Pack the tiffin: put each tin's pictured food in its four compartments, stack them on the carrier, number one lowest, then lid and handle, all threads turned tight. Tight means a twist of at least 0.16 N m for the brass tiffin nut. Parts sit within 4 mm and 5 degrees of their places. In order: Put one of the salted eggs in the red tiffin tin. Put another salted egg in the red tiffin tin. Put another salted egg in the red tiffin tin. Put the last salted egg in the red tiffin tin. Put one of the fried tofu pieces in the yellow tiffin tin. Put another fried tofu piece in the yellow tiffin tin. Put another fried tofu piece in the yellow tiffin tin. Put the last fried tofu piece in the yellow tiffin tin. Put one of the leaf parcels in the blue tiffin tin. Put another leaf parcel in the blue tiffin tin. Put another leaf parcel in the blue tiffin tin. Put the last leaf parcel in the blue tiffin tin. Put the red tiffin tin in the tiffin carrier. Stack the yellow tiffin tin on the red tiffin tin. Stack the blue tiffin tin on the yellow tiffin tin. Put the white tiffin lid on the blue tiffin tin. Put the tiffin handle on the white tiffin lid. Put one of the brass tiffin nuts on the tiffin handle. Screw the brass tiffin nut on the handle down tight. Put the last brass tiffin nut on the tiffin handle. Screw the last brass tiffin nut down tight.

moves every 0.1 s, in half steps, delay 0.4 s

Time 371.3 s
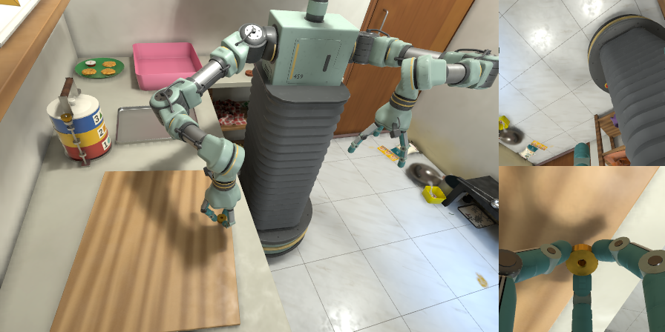C544 R497661371500600500600500505021t500482646i516509646m484510646e452607426 L610622411500600500402500482142t500582647i571459647m429459647e672568443

R421440594501516499500
R421442594503516500500
R421442594503518500500
R423440593501518501500
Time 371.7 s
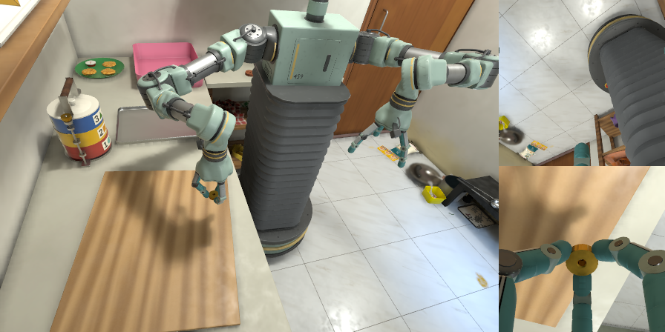C544 R489648379500600499600500499021t500482646i516509646m484510646e444601433 L610622411500600500402500482142t500582647i571459647m429459647e672568443

R421440594500518500500
R421442594500516500500
R417448593500518500500
R414456593501518501500
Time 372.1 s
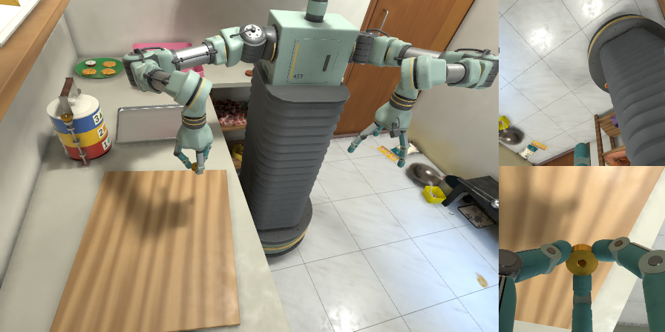C544 R473636398500600500599500487021t500482646i516509646m484510646e428591454 L610622411500600500402500482142t500582647i571459647m429459647e672568443

R409468590501518501500i482491490m516489491
R403478587500516500500
R399486585500516500500
R396490585500518500500
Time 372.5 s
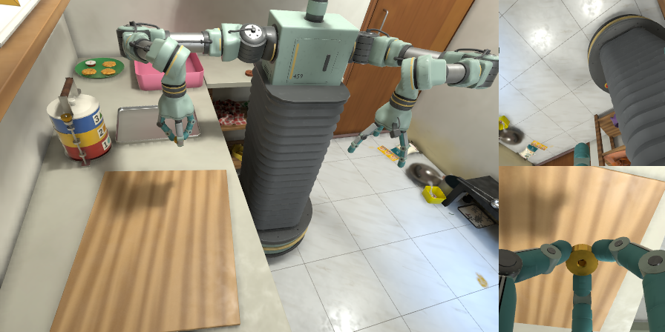C544 R458626415500600499597500476021t500482646i516509646m484510646e420579477 L610622411500600500402500482142t500582647i571459647m429459647e672568443

R395494587501518501500
R395494584500518500500e519476595
R395494584500516500500e521484585
R395492584500518500500e521486574
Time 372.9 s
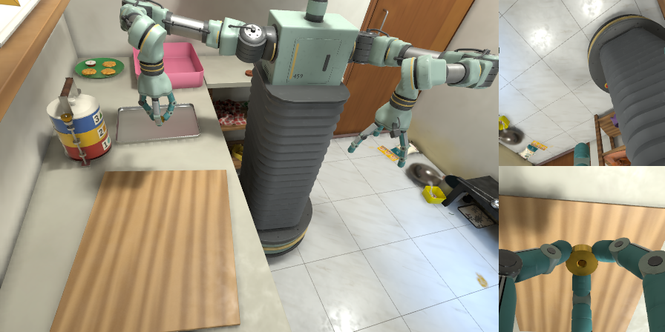C544 R440623431500600500594500466021t500482646i516510646m483509646e420569501 L610622411500600500402500482142t500582647i571459647m429459647e672568443

R396492585501518501500e521484563
R396492585501518501500e521484554
R396494585501516501500e519488543
R395494584500516503500
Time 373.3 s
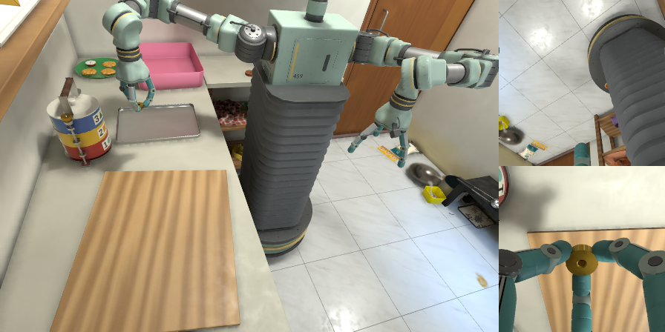C544 R423623444500600500590499457021t500482646i516510646m483509646e423566515 L610622411500600500402500482142t500582647i571459647m429459647e672568443

R395494584500516503500
R395492584500518503500i483490490m518490490
R396492585500518500500
R398492584500518500500
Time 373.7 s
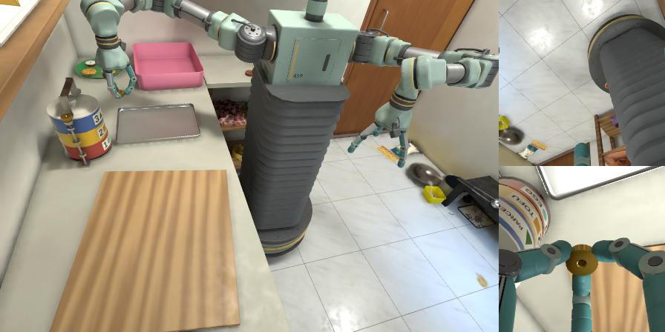C544 R401622461501600500584499446021t500482646i516510646m483509646e428563528 L610622411500600500402500482142t500582647i571459647m429459647e672568443

R398494578501518501500
R398494567501518501500
R403494540501516501500
R412494506500516503500
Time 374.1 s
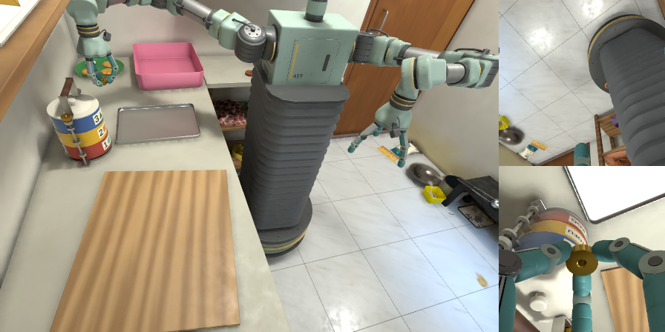C544 R384621475500600500579500438021t500482646i516509646m483510646e429562529 L610622411500600500402500482142t500582647i571459647m429459647e672568443

R437496466500514503500
R460498438500510503500
R486498428500506500500
R504500435e491514447
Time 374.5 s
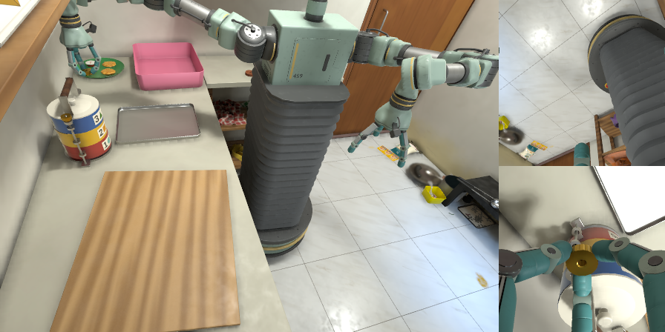C544 R363621487501600500571499429021t500482646i516509646m483510646e425562517 L610622411500600500402500482142t500582647i571459647m429459647e672568443

R512498452
R512498469
R507496485
hold
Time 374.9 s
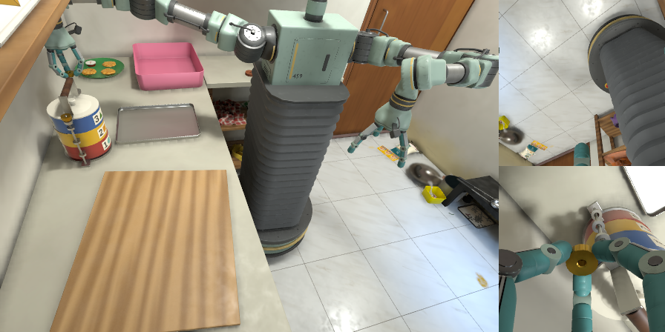C544 R356621478500600500567500425021t500482646i516509646m483510646e422564504 L610622411500600500402500482142t500582647i571459647m429459647e673568443

R503498500
hold
hold
R510498507499502501500
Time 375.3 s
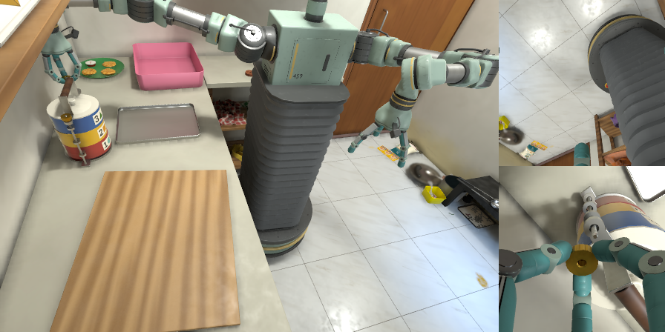C544 R358621471500600500566500425021t500482646i516509646m483510646e421565501 L610622411500600500402500482142t500582647i571459647m429459647e673568443

R515502510499504501500
R522506515499506501500
R522510515500506500500
R518514510
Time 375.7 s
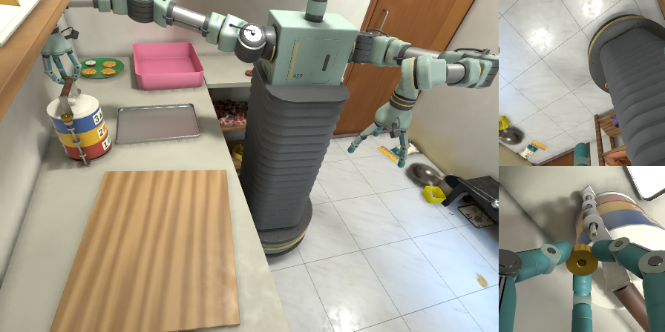C544 R358621470500600500566500425021t500482646i516509646m483510646e421565502 L610622411500600500402500482142t500582647i571459647m429459647e673568443

R511516506
R504518502
R503520503
R501518501
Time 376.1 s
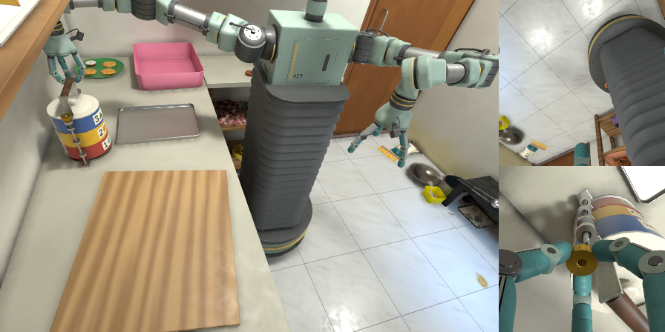C544 R361623472500600499564500423021t500482646i516509646m483510646e422565508 L610622411500600500402500482142t500582647i571459647m429459647e673568443

R501512504
hold
R503500503
hold
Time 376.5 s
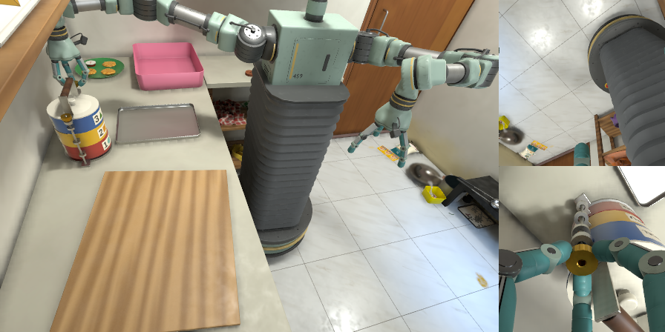C544 R362627472500600500563500423021t500482646i516509646m483510646e422567510 L610622411500600500402500482142t500582647i571459647m429459647e672568443

hold
R501498501500522500500
R501498501500544500500
R501498501500558500500
R503498503500560500500e497514500
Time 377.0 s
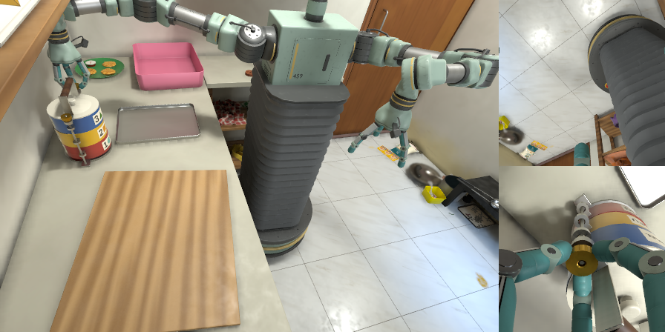C544 R362628473500600500563500423021t500482646i516509646m483510646e422568510 L610622411500600500402500482142t500582647i571459647m429459647e673568443

R503498503500560500500
R503498503500562500500
R503498503500562500500
R503498503500558500500
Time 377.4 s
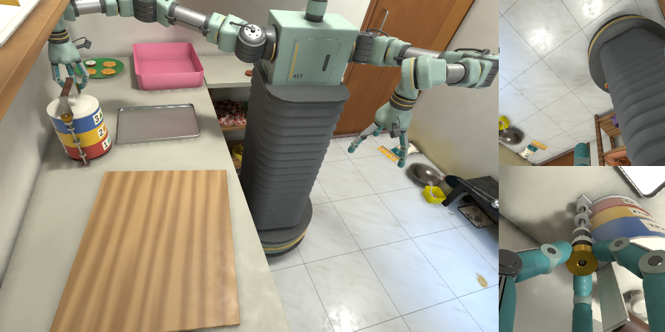C544 R362628473500600500542500409021t500482646i516509646m484510646e422568510 L610622411500600500402500482142t500582647i571459647m429459647e672568443

R501498501500540500500
hold
hold
Ri482491490m516488490
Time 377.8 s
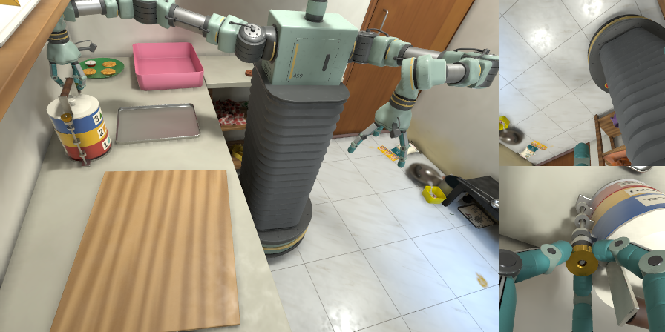C544 R362628473500600500504500400021t500482646i516509646m484510646e422570510 L610622411500600500402500482142t500582647i571459647m429459647e672568443

hold
R501498504t500510495i486494493m513491493
R501498504499498501500t500504498i495498498m505497498
R501496504499494501500t500499500i501500500m500501500
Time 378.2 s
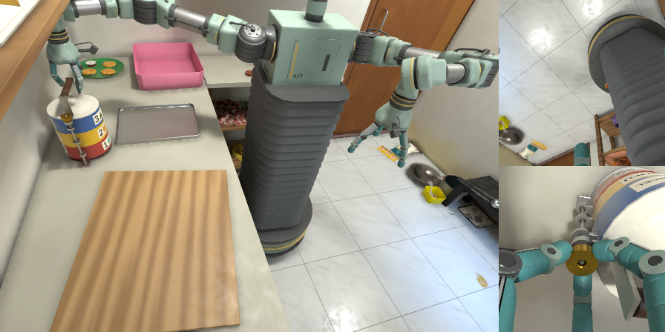C544 R362628473500600500491500400021t500482646i516509646m484510646e421570510 L610622411500600500402500482142t500582647i571459647m429459647e672568443

R501496504500486500500t500498500i502501500m498501500
R501496504500476500500t500497500i503501500m497502500
R501498507500450500500t500496500i503501500m497502500
R500498508500424500500t500492500i508504500m493504500
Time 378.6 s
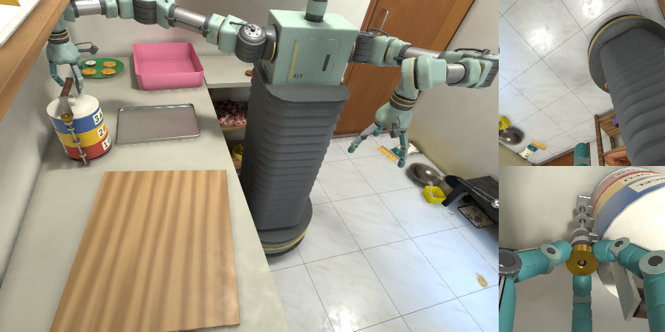C544 R362628473500600500492500400023t500481646i517510646m483510646e422570511 L610622411500600500402500482142t500582647i571459647m429459647e672568443

R498496510500404500500i506504500
R496496507500400500500t500495500
R494496506500398500500t500497501e499500487
R493498504500406500500e498504486
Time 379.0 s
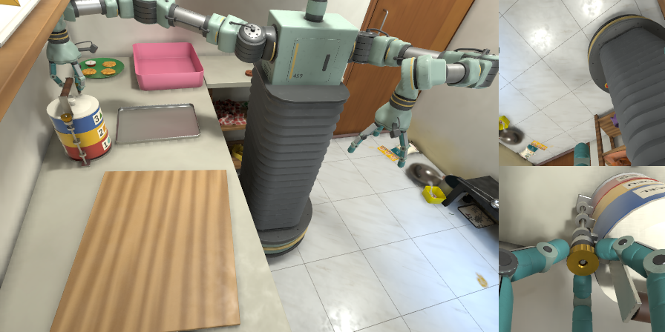C544 R361628473500600500513500401030t500477646i520511646m480512646e422569510 L610622411500600500402500482142t500582647i571459647m429459647e672568443

R494498503500434500500
hold
hold
hold
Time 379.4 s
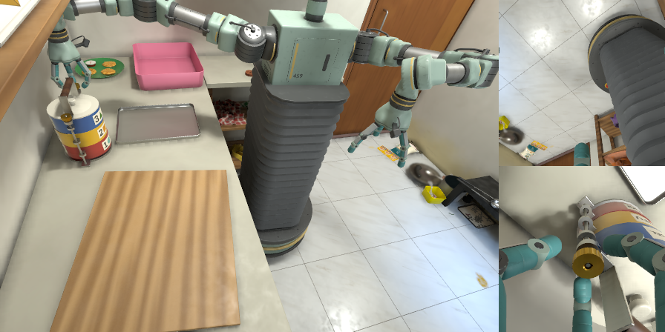C544 R360628474500600500563500422043t500471646i525515646m475515646e422568509 L610622411500600500402500482142t500582647i571459647m429459647e673568443

Rt500505500i497498501m502498501
R503496503t500511500i491495501m509494501
R503496503500506500500t500504499i496497499m504497499
R503496503500518500500t500503500i498498500m502499500
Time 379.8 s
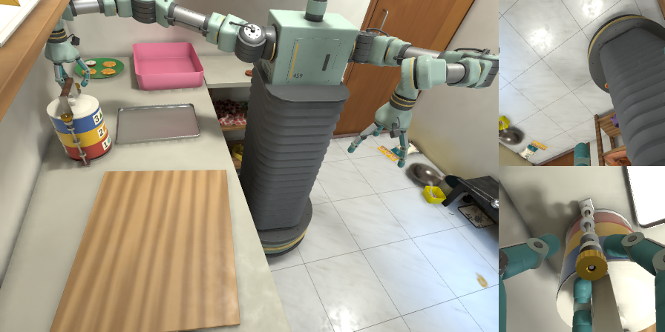C544 R359628474500600500582500443044t500470647i526515646m474515646e421568508 L610622411500600500402500482142t500582647i571459647m429459647e673568443

R506496506499558501500t500502499i497498498m504498498
R510496507499598501500t500508497i490495496m510494496
R511496509499626501500t500512495i484491493m516491493e501508516
R513496507500636500500t500512495i483492492m517490492e500514511
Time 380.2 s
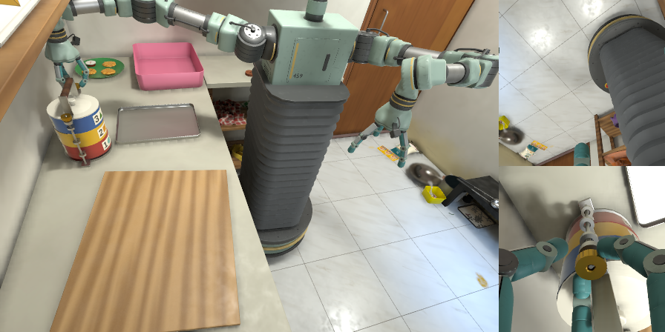C544 R360628474500600500581500442031t500477646i520512647m478512647e421568508 L610622411500600500402500482142t500582647i571459647m429459647e673568443

R511496506500638500500
R511496506500630500500t500503499
R508496506499590499500m517492492
R506496506
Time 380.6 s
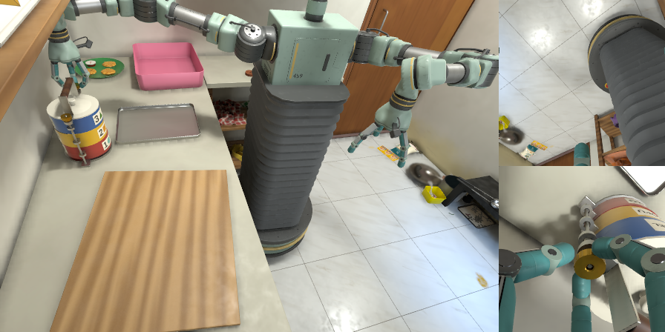C544 R361628474499600500535500406021t500486643i519507645m480510646e422568511 L610622411500600500402500482142t500582647i571459647m429459647e673568443

R503496506500512500500
hold
Ri484496493
R503496506500498500500t500502499i488497495m512494494
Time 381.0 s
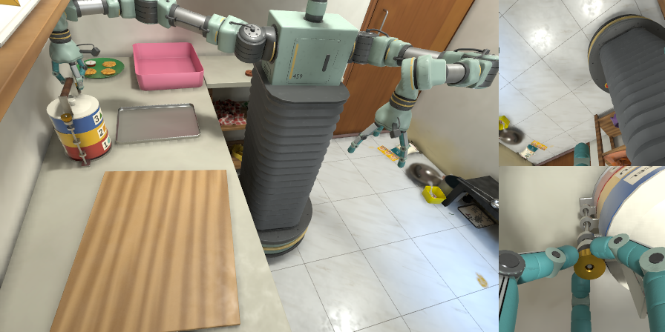C544 R362628474500600500464500407019t500488642i518506645m481510646e422570513 L610622411500600500402500482142t500582647i571459647m429459647e673568443

R503496506500486500500t500501500i496499499m504498499
R500496506500466500500t500499500i501500500m499500500
R497496506500430500500t500498500i502501500m499501500
R493496504500398500500t500496500i503501500m498501500
R492498500500378500500t500495501i503502500m497502500e498496480
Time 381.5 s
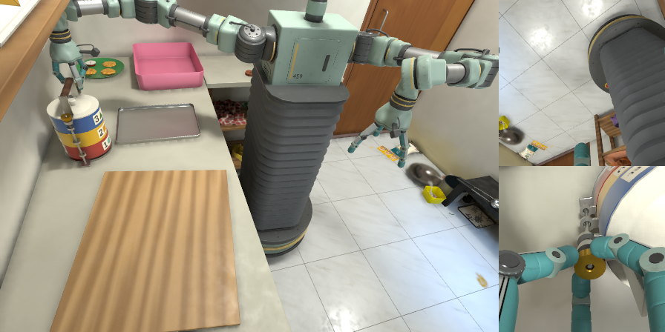C544 R362628474500600500464500407020t500488642i518506645m481510646e422570513 L610622411500600500402500482142t500582647i571459647m429459647e673568443

R492498497500372500500
R493498496500370500500t500496501
R494496497500378500500t500494502i501503500m500501500
R499496499500416500500t500493502i500504500
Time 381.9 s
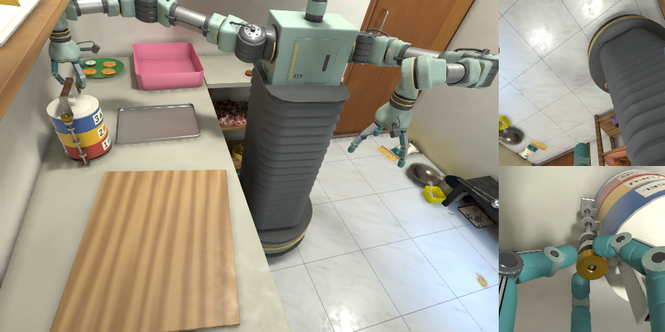C544 R361628475500600500509500400025t500485643i521508646m478511646e422568511 L610622411500600500402500482142t500582647i571459647m429459647e672568443

R500496500t500494502i500504501
R501496501499490501500t500496501
Rt500497501
hold
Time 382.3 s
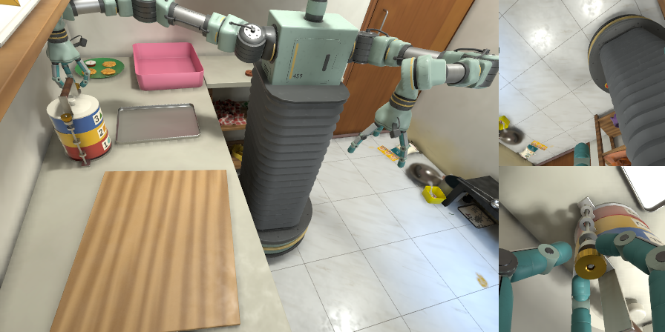C544 R360628474500600500577500436033t500479644i523510646m476513646e422567508 L610622411500600500402500482142t500582647i571459647m429459647e672568443

R503498503500500500500t500503501i496498500m503498500
Rm504498500
R503498503500502500500t500505500i495497500m504498500
R503496503500506500500t500504500i496498500m504498500
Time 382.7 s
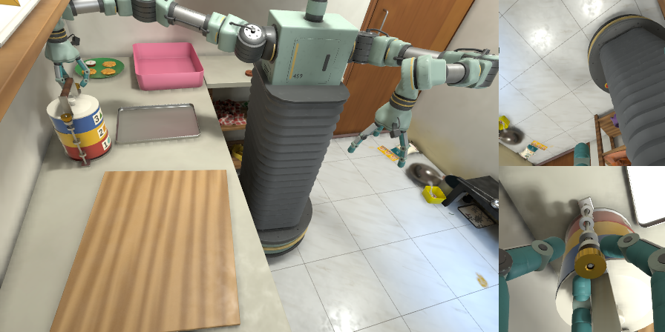C544 R360628474500600500582500443037t500474646i523513647m477513646e422567508 L610622411500600500402500482142t500582647i571459647m429459647e673568443

R503496503500518500500t500503498i496498498m504498498e499510499
R506496506500556500500t500506497i490495495m509495496
R507498507500598500500t500510495i485492492m515492492
R511496509500628500500t500509496i484493492m515492492
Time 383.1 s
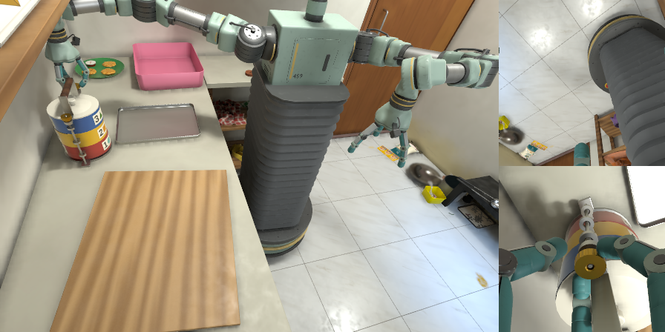C544 R360628474500600500582500443031t500477647i520512647m479512647e422567508 L610622411500600500402500482142t500582647i571459647m429459647e673568443

R511496509500636500500e501508513
R513496507500638500500e501514516
R511496506500630500500m515493493
R510494504500590500500
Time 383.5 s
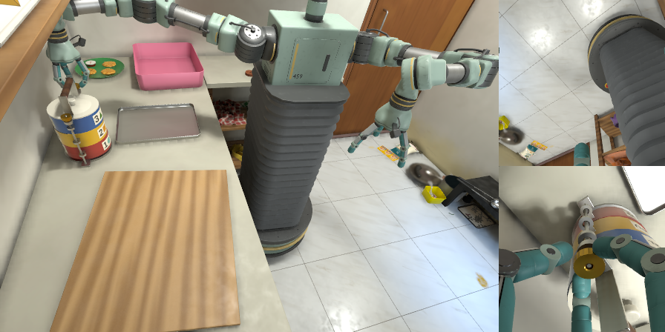C544 R361629474500600500553500415021t500486643i519507646m481510646e422568510 L610622411500600500402500482142t500582647i571459647m429459647e673568443

R507494504500544500500
Rt500502499
hold
hold
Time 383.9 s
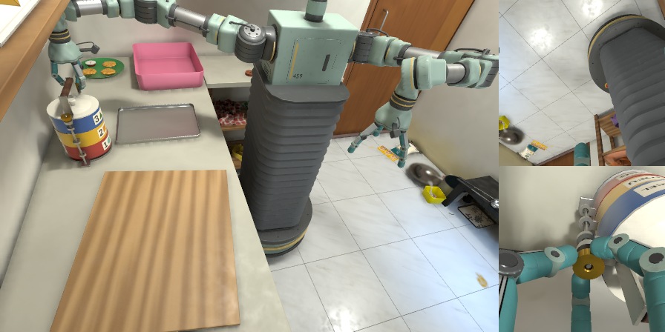C544 R362629474500600500482500402020t500487642i518506645m481510645e422570513 L610622411500600500402500482142t500582647i571459647m429459647e673568443

R503496506500486500500t500501500i492498497m508496497
R500496506500466500500t500501500i499500500m501500500
R497496506500430500500t500499500i501501500m499501500
R494496506500398500500t500497500i502501500m498501500
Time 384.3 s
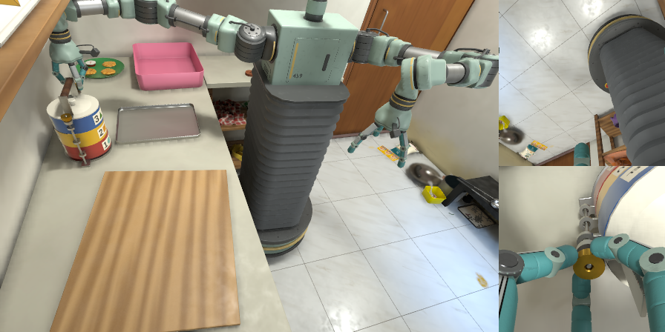C544 R362629474500600500464500407020t500487642i518506645m481510646e422570513 L610622411500600500402500482142t500582647i571459647m429459647e673568443

R493496501500376500500t500495500i503501499m497502499
R493498498500372500500e498496480
R493498496500370500500m499502500
R493498496500378500500t500495502i501502501m500501501
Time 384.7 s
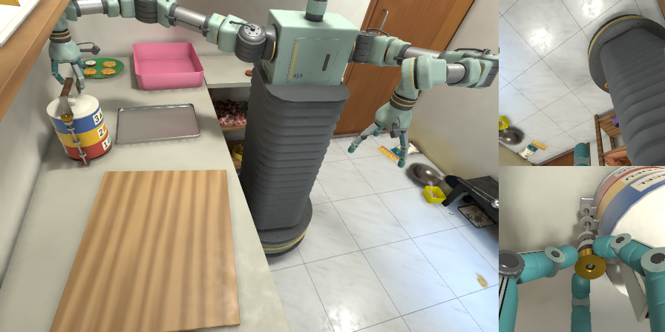C544 R362628475500600500490500401023t500487643i520508646m479511646e422569513 L610622411500600500402500482142t500582647i571459647m429459647e673568443

R496496498500416500500t500493503i501503501
R499496501499458501500t500493503i501504501
Rt500495502
R503496503t500497501
